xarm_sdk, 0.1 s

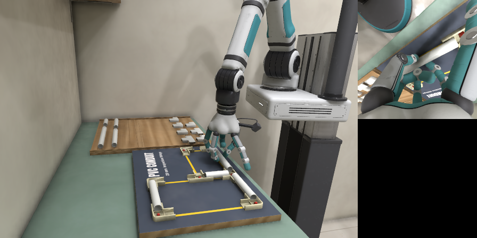R 327 282 43, 1 -4 -100, 98 22 0, 28, tips 0 -9 146, 111 -36 130, 17 23 146, -17 23 146, 20 6 93. Base. Camera 468 1034 387, 1 -96 -28, -100 -1 3
arm.set_servo_cartesian([326.6, 282.0, 43.3, -179.9, 2.5, 102.8])
arm.set_gripper_position(148)
arm.move_thumb(0.0, -8.9, 146.0)
arm.move_index(110.6, -36.2, 129.8)
arm.move_middle(16.7, 22.8, 146.3)
arm.move_ring(-16.6, 22.9, 146.3)
arm.move_little(19.7, 6.4, 93.1)
base.move(0.0, 0.0, 0.0)

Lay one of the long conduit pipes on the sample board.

arm.set_servo_cartesian([326.1, 284.8, 41.4, -179.8, 2.6, 102.8])
arm.set_gripper_position(70)
arm.move_thumb(0.0, -2.7, 142.6)
arm.move_index(111.6, -36.5, 128.9)
arm.move_middle(13.9, 17.4, 144.0)
arm.move_ring(-14.3, 18.1, 144.0)
arm.move_little(19.6, 6.4, 93.2)
base.move(0.0, 0.1, 0.0)
